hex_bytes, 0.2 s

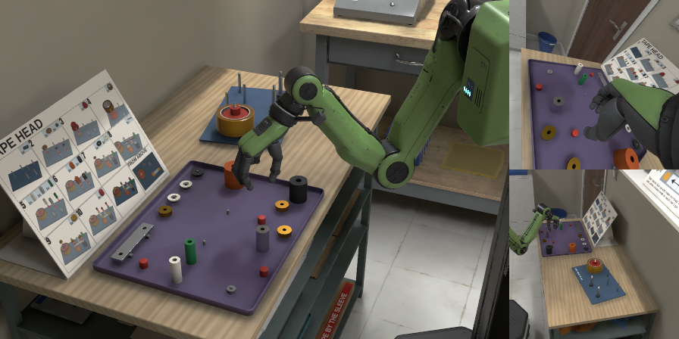R -2 795 1206, 1 100 0, -93 0 -37, 37, tips 15 21 124, 24 73 125, 6 73 125, -10 40 66. Base. Camera 918, -1 54 84, 100 2 0

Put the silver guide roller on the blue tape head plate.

8058047FF7FD8087FB9CE80080080080080080080080080080080080080080091C
